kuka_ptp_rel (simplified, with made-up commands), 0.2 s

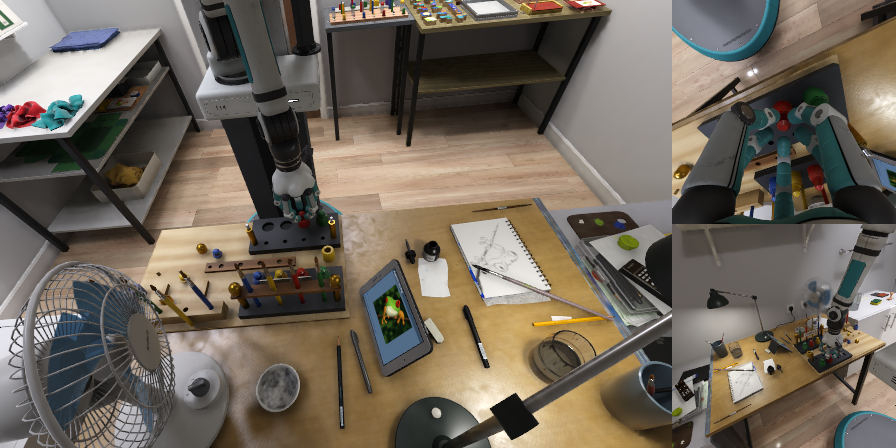R joints -22 27 135 2 14 9, 403 142 78, 5 3 -100, 98 20 6, 27, tips 0 -22 146, 20 -7 147, 13 18 147, -13 17 147, -21 -7 146. Torso joints 699. Base. Camera 964 244 668, -65 -2 -76, 6 100 -7

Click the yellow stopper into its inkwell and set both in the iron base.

PTP_REL {A1 2.95, A2 -4.13, A3 0.27, A4 0.09, A5 4.15, A6 -2.25}
GRIP(26.9)
